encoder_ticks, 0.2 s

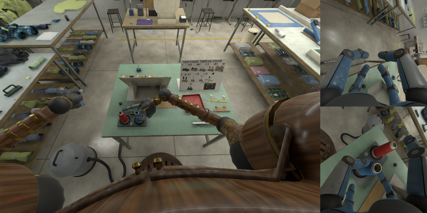R joints 59 38 -102 119 61 -66 58, 508 79 138, 4 71 -70, 100 -5 0, 36, tips 0 -29 178, 117 0 177, 0 27 178, -115 0 177. L joints 87 75 -109 130 15 -71 -85, 662 483 267, 73 30 -61, 44 47 77, 44, tips 0 32 179, 32 0 178, 0 -32 179, -32 0 179. Torso joints 418. Base. Head -11 58. Camera 102 -11 867, 51 -10 -85, -20 -98 0
2723,2480,892,3397,2745,1303,2712,36,0,-29,178,117,0,177,0,27,178,-115,0,177,3041,2898,812,3530,2216,1243,1080,44,0,32,179,32,0,178,0,-32,179,-32,0,179,418,0,0,2048,1918,2713

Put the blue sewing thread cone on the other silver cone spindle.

2726,2477,887,3391,2743,1307,2707,22,0,-19,174,116,0,177,0,14,172,-115,0,177,3041,2898,812,3530,2216,1243,1080,44,0,32,179,32,0,178,0,-32,179,-32,0,179,418,0,0,2048,1917,2713
